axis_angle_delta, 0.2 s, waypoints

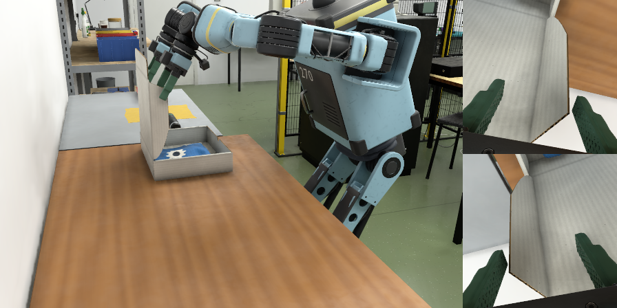R 622 -215 270, 52 -4 -86, 7 100 0, 75. L 619 64 271, 52 4 -85, -6 100 1, 75. Base. Camera 781 1347 561, -26 -90 -35, -96 28 0

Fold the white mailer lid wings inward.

right position: 1.6 0.0 0.0; rotation: 0.11 -0.69 -0.72 0.2
left position: 1.6 0.0 0.0; rotation: 0.22 -0.98 0.00 0.1
base: -1.3 -0.1 0.0
